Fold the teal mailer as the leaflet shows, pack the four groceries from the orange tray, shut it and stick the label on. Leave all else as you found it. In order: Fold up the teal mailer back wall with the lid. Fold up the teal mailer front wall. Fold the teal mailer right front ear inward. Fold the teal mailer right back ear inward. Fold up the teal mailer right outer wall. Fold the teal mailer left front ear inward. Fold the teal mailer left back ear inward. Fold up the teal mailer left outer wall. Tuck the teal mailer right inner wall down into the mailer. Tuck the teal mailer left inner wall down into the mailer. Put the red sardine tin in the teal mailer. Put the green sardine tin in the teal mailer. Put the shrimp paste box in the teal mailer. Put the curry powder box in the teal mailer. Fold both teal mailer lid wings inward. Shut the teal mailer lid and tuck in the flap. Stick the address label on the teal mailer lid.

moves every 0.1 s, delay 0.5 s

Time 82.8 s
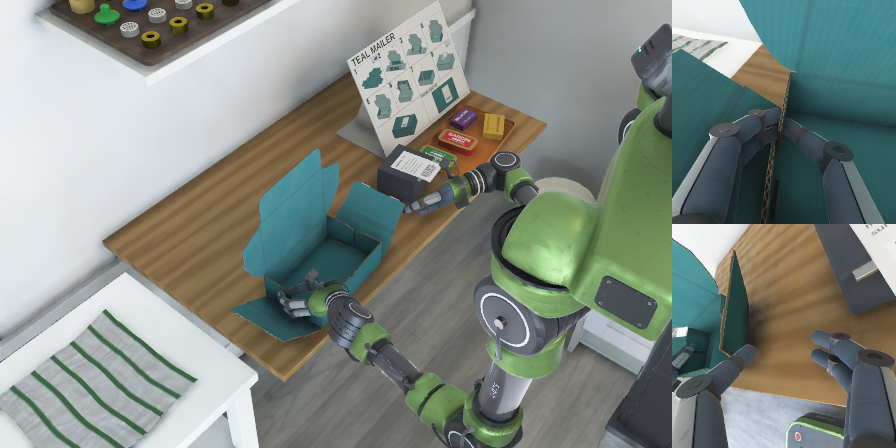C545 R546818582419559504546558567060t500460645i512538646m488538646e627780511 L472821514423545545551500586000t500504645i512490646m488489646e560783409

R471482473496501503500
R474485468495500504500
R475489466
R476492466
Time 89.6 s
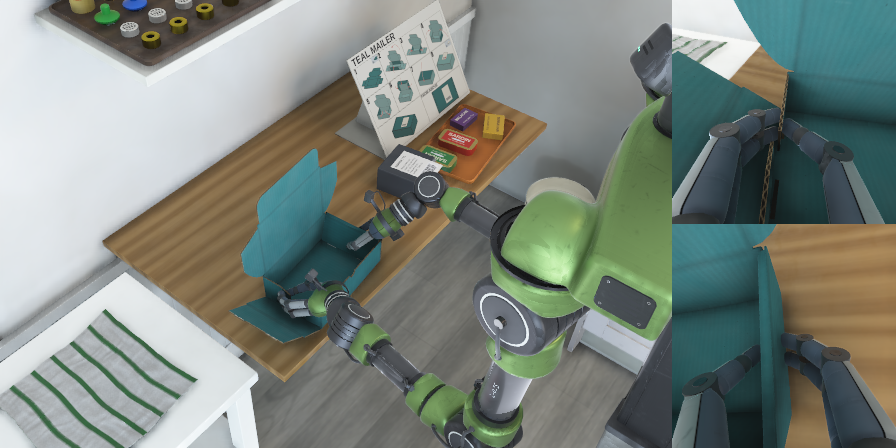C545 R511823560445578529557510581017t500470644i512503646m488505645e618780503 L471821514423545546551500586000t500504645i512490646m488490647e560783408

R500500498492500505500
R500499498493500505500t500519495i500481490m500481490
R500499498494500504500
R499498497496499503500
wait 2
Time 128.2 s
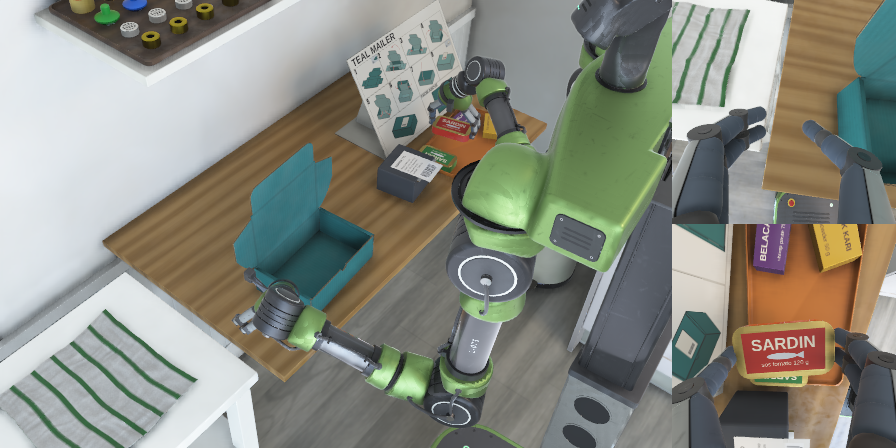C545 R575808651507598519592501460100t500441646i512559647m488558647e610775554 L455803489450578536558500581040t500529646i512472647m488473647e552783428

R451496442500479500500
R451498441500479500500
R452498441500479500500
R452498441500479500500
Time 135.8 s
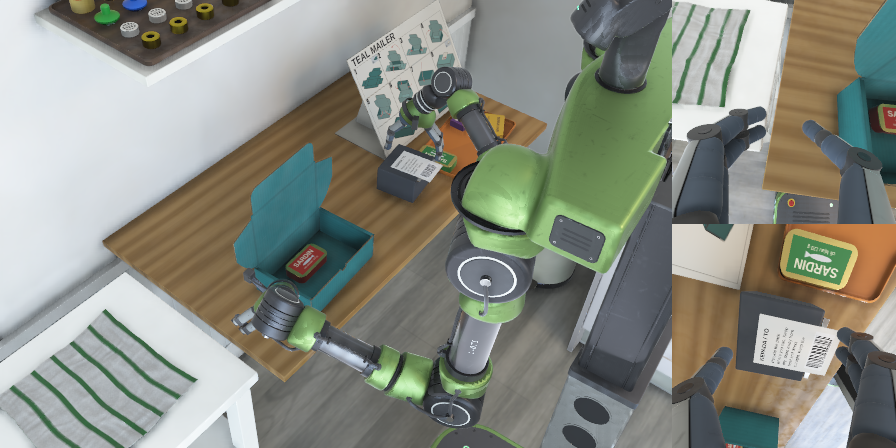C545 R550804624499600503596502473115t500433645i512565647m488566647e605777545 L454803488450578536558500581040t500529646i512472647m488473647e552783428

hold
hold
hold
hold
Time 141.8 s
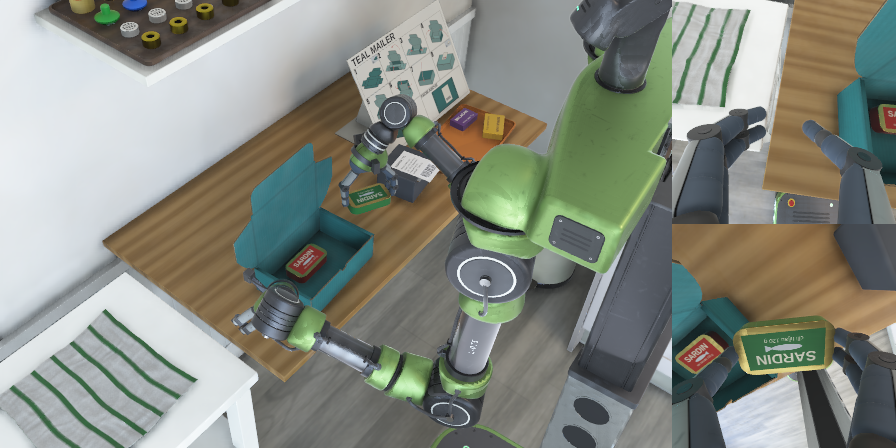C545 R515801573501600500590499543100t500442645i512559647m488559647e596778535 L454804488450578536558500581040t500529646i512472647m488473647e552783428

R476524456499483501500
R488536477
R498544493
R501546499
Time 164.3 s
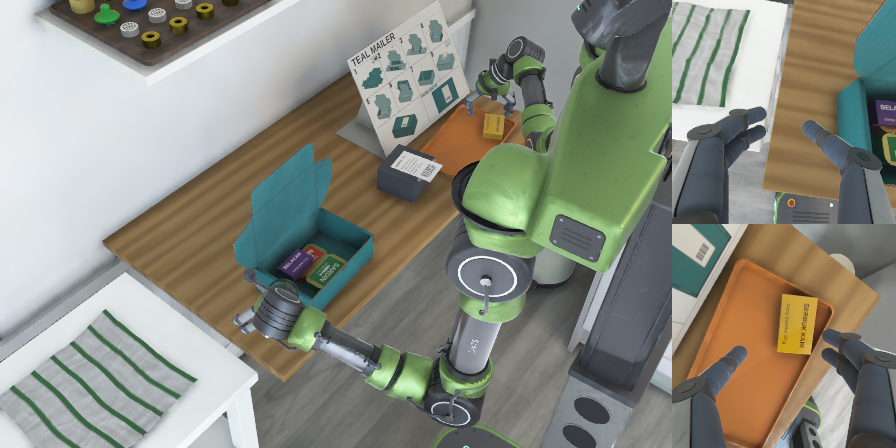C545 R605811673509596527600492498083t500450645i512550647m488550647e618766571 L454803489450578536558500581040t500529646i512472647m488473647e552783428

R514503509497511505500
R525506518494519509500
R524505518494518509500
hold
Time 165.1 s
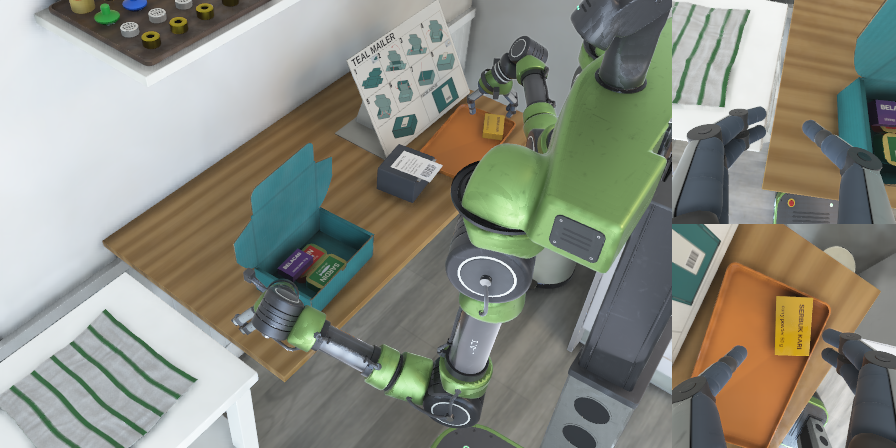C545 R608812675507597524599496488083t500450645i512550647m488550647e620764574 L454804488450578536558500581040t500529646i512472647m488473647e552783428

hold
R500504501t500504500i500496500m500496500
R500509503t500505500i500495500m500495500
R500513504t500505500m500495500
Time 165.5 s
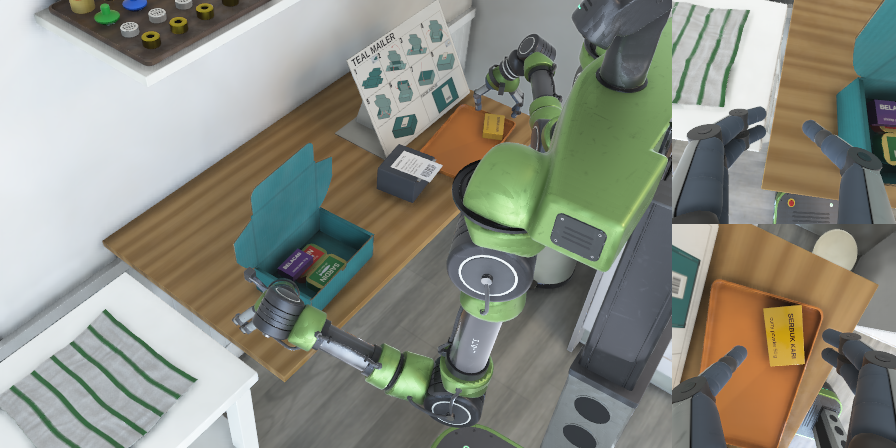C545 R611813678504598520598500479083t500450645i512550647m488550647e622762577 L455803489450578536558500581040t500529646i512472647m488473647e552783428

R501514504t500505500i500495500m500495500
R501514504t500505500i500495500m500495500
R502514504501501500500i500495500m500495500
R501516502t500504500i500497500m500497500
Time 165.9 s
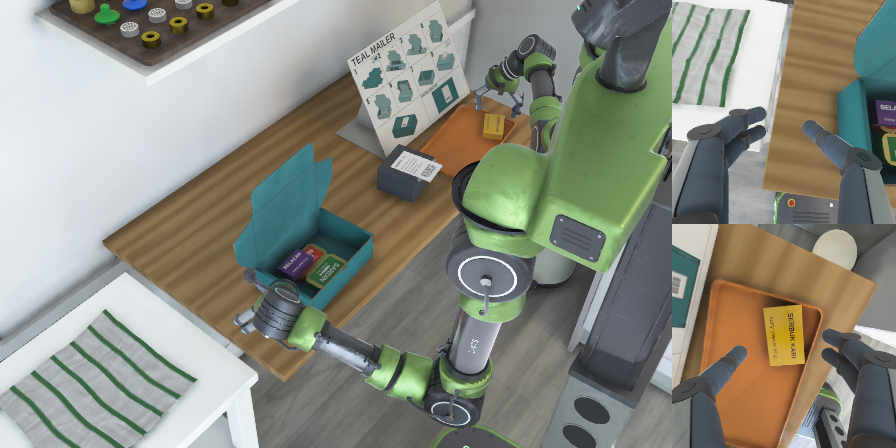C545 R611813678504598520598500479082t500450645i512549647m488549646e622761577 L454803489450578536558500581040t500529646i512472647m488473647e552783428

R501519500t500501500
R500519499
R500515499
R500509499
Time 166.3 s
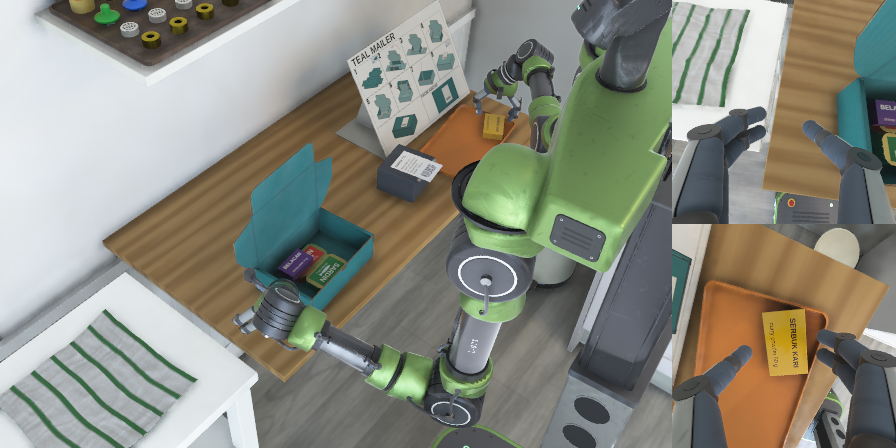C545 R611818680504598520598500479069t500456645i512543647m488543646e622760579 L454803489450578536558500581040t500529646i512472647m488473647e552783428

hold
R500500498
hold
hold
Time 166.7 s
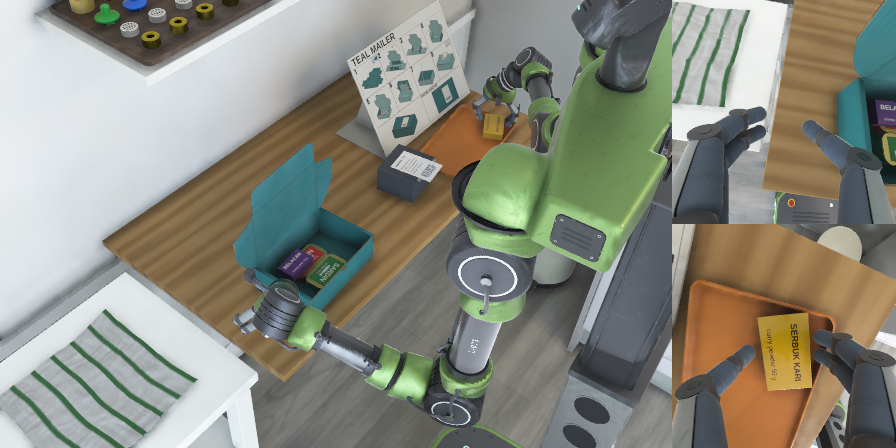C545 R612824681505598520598500479064t500459645i512541647m488540646e622759580 L455803489450578536558500581040t500529646i512472647m488473647e552783428

hold
hold
Rt500508500i500492500m500492500
Rt500501500i500499500m500499500
Rt500505500i500496500m500496500
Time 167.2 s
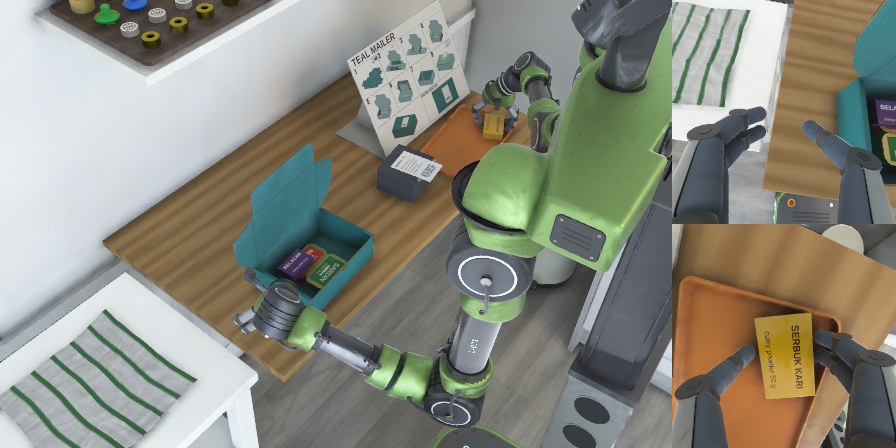C545 R612827681505598521598500479064t500459645i512541647m488540646e622759580 L455803489450578536558500581040t500529646i512472647m488473647e552783428

Rt500505500i500495500m500495500
Rt500505500i500495500m500495500
Rt500500499i500499500m500499500
Rt500503499i500498499m500498499
Rt500507499i500496499m500496499
Rt500510499i500493499m500494499
hold
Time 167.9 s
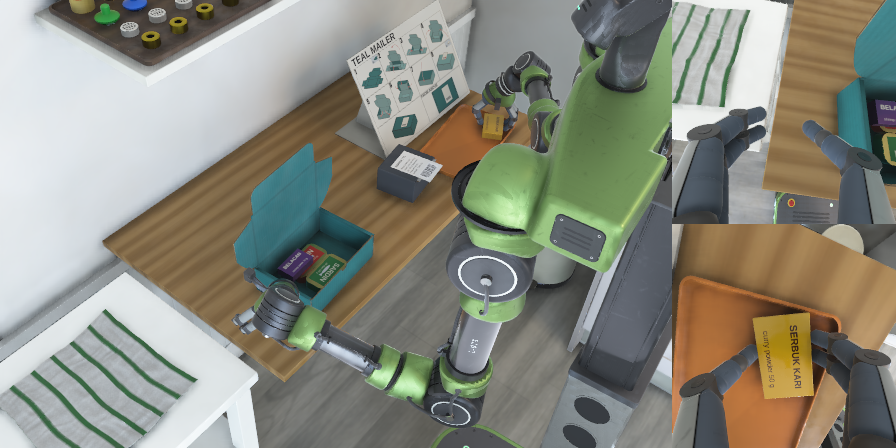C545 R612827681505598521598500479054t500464646i512535647m488536647e622759580 L455803489450578536558500581040t500529646i512472647m488473647e552783428

Ri500493499m500493499
hold
R500498499
R500496499
R500491499
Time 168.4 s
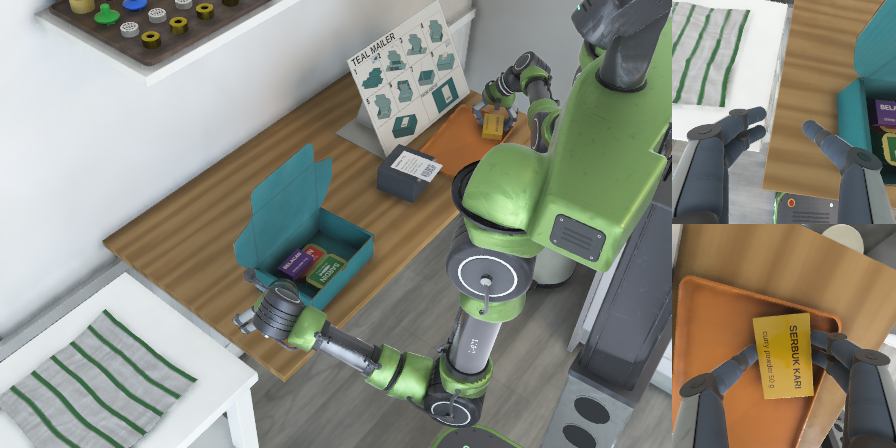C545 R612827681505598521598500479052t500466645i512535646m488535646e622759580 L455803489450578536558500581040t500529646i512472647m488473647e552783428

R500484499
R501473498
R501461498
R490459489499497500500
R471466473498492500500
R453476458497487500500
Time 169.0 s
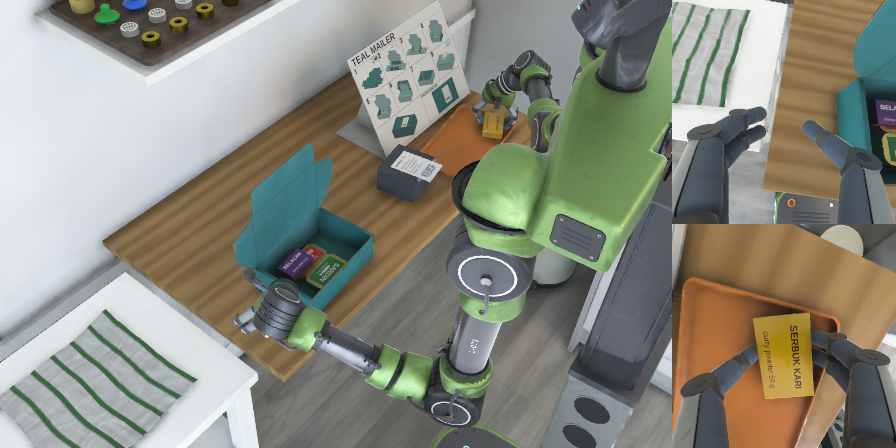C545 R612826681505598521598500479052t500466645i512535646m488535646e622759580 L455803489450578536558500581040t500529646i512472647m488473647e552783428

R443482449496485500500
R441484446496484500500
R441485444496484500500
R442485444496484500500
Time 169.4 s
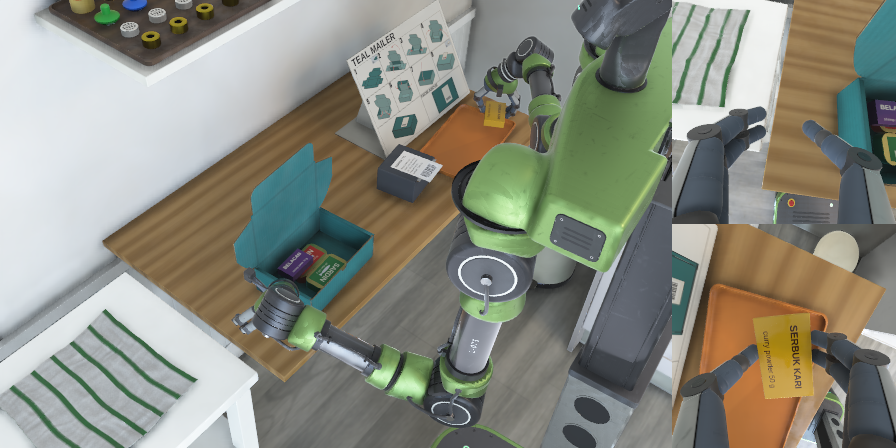C545 R610814679504598520598500480052t500466645i512535646m488535646e622760578 L455803489450578536558500581040t500529646i512472647m488473647e552783428

R443485443497485501500
R443486443497485501500
R443487442498485500500
R444489441498484500500
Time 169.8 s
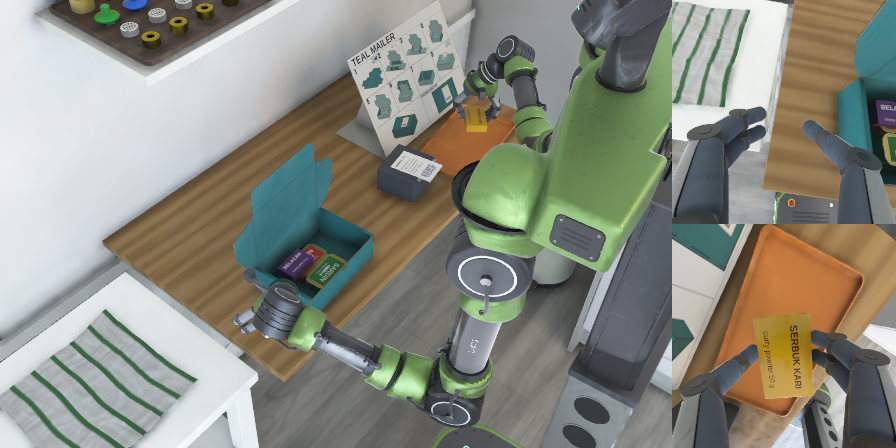C545 R591808663501599517600499497052t500466645i512535646m488535646e616767569 L454804489450578536558500581040t500529646i512472647m488473647e552783428

R444492440499484500500
R445494439499484501500
R446496439499485501500
R447497439499485501500
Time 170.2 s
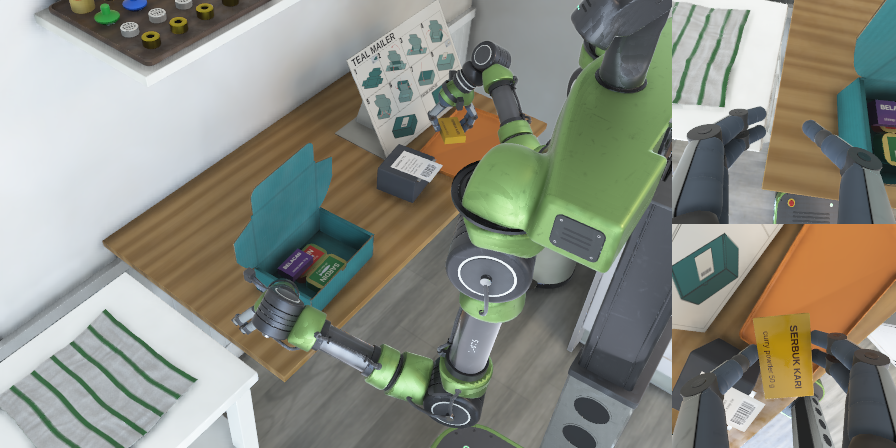C545 R572803644498599514599500515052t500466645i512535646m488535646e610772559 L454803489450578536558500581040t500529646i512472647m488473647e552783428

R448497438500485501500
R448497437500485501500
R449497437500485501500
R449497437501485502500
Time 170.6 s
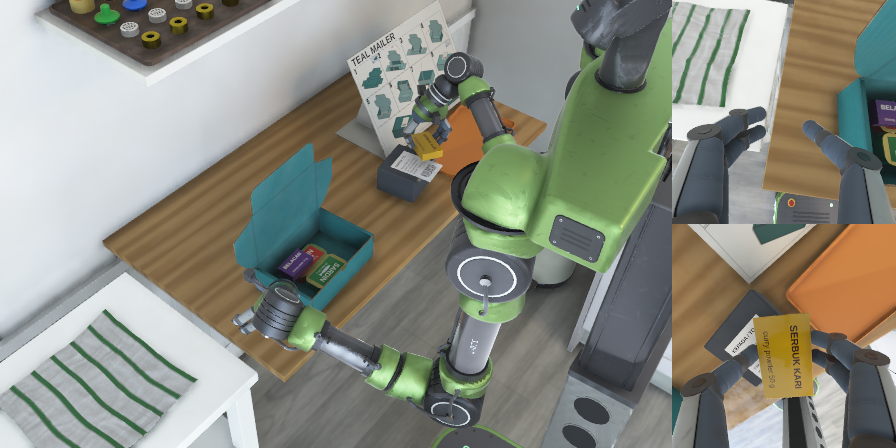C545 R552801624496599513594499533052t500466645i512535646m488535646e605776550 L454804488450578536558500581040t500529646i512472647m488473647e552783428

R450497436501485502500
R451497436501485502500
R452497436501485502500
R452499436501485503500
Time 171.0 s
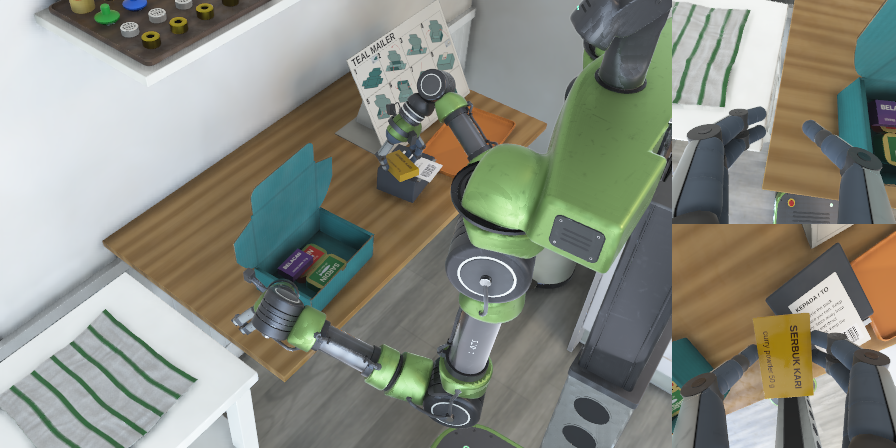C545 R534800603494599512587500549052t500466645i512535646m488535646e602778542 L454803488450578536558500581040t500529646i512472647m488473647e552783428

R452501435501485503500
R453506435502486503500
R454514436502486503500
R464522448501489502500
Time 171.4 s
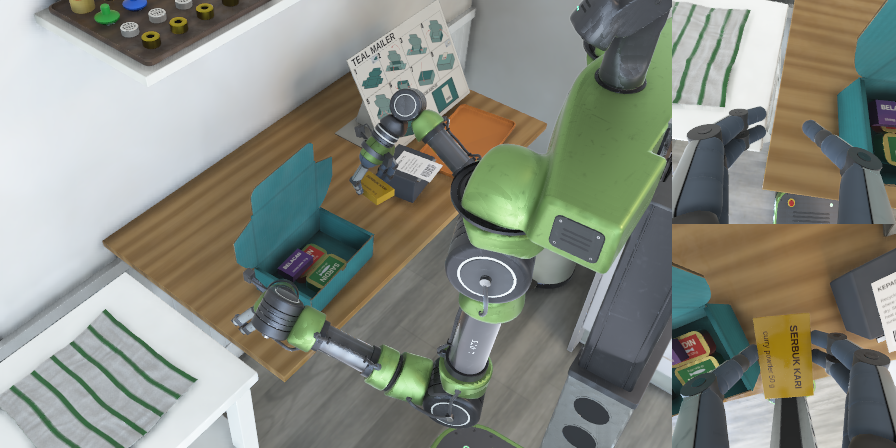C545 R517799581490599512577500564052t500466645i512535646m488535646e598778536 L454804488450578536558500581040t500529646i512472647m488473647e552783428

R479529469500493502500
R492533488500497501500
R499535498
R501533500
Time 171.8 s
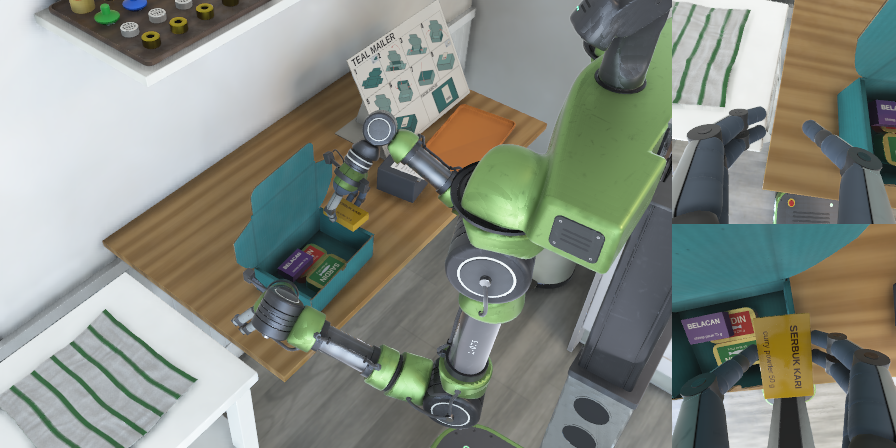C545 R500800559486598513565500576052t500466645i512535646m488535646e592778531 L454804488450578536558500581040t500529646i512472647m488473647e552783428

R502528500
R502521500
R501514500
R501509500
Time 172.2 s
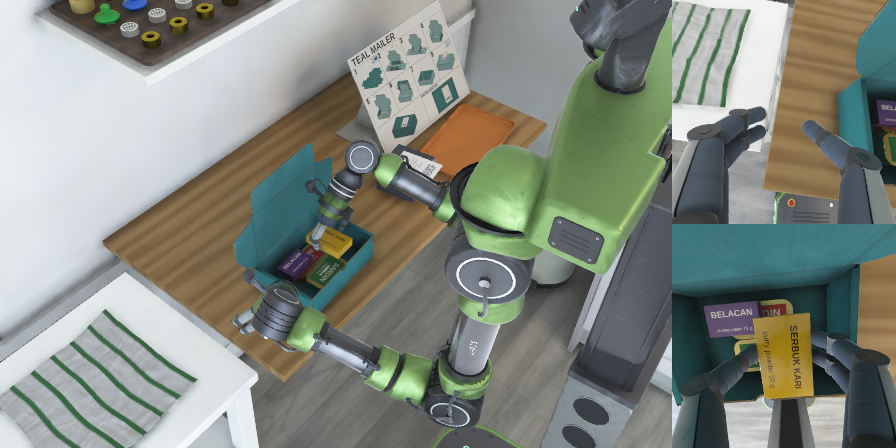C545 R492810548483598512558500581052t500466645i512535646m488535646e590778527 L454804488450578536558500581040t500529646i512472647m488473647e552783428

hold
hold
hold
hold
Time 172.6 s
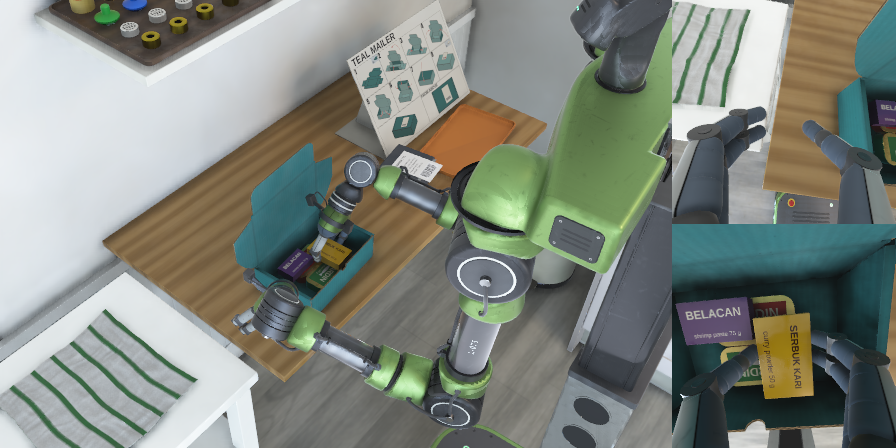C545 R493820548483598512558500581052t500466645i512535646m488535646e592778527 L454804488450578536558500581040t500529646i512472647m488473647e552783428

hold
hold
R502499500
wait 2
Rt500504500i500496500m500496500
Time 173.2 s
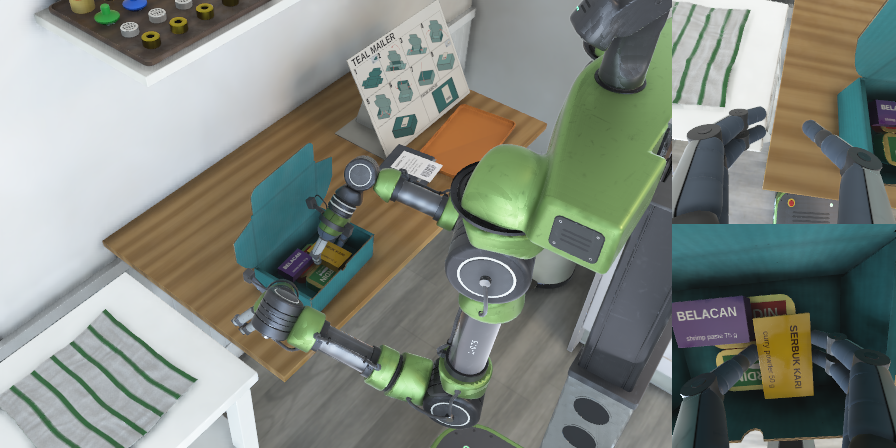C545 R493821548483598512558500581052t500466645i512535646m488535646e593779527 L454804488450578536558500581040t500529646i512472647m488473647e552783428

Rt500499500i500499500m500499500
Rt500499500i500502500m500502500
Rt500498500i500503500m500503500
Rt500497500i500504500m500504500
Rt500496500i500504500m500504500
Rt500496500m500502500
Rt500497500
Rm500501500
hold
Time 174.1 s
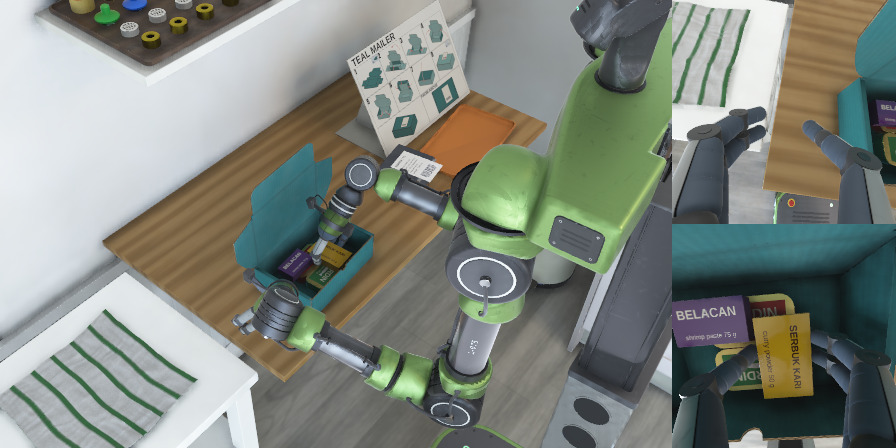C545 R493821548483598512558500581056t500464645i512537647m488537646e593779527 L454804488450578536558500581040t500529646i512472647m488473647e552783428

R501498500
R501496500
R501489500
R501478500
R501472500
R501472500
